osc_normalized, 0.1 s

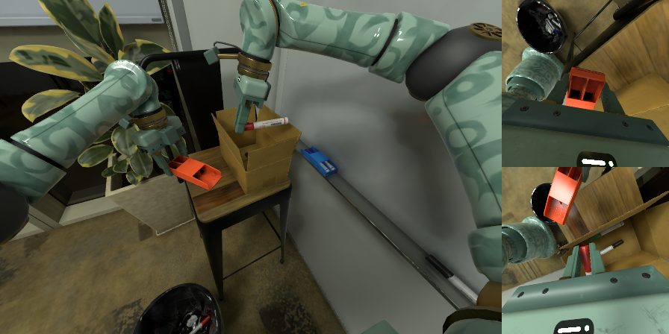R 597 -136 989, 5 26 -96, 99 -15 1, 17. L 629 43 884, -14 -13 -98, 67 -74 0, 55. Base. Head -20 43. Camera 227 -29 1202, 68 -26 -68, -35 -94 0

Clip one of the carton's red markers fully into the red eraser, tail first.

[-0.119, 0.040, -0.005, -0.018, -0.007, 0.276, 0.84, -0.019, -0.039, 0.006, 0.002, 0.003, -0.266, 0.20, 0.000, 0.000, 0.000, 0.000, 0.000]
